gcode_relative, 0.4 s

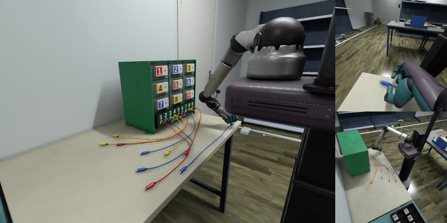R 298 -417 29, -11 -50 -86, -99 15 4, 11, tips 18 28 106, 18 66 108, 6 43 74, -10 40 66, -21 39 59. Base. Camera -9 576 418, 61 -73 -31, -77 -63 -3

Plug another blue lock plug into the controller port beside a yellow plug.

G91 G1 X-4.6 Y-6.3 Z-21.8 A0.0 B0.0 C0.7 S11.2
